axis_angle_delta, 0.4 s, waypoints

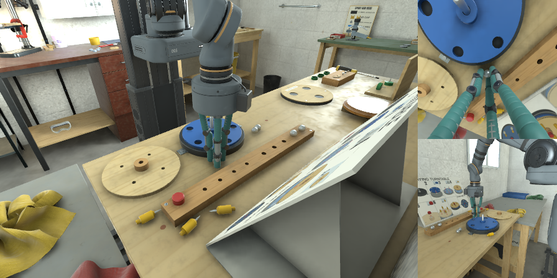R 584 -189 879, 0 0 -100, 11 99 0, 18. Base. Camera 911 -472 1213, -66 52 -54, 63 77 -3

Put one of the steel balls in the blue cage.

position: -1.9 3.9 4.0; rotation: 0.29 0.95 0.13 0.2; gripper: 1.1
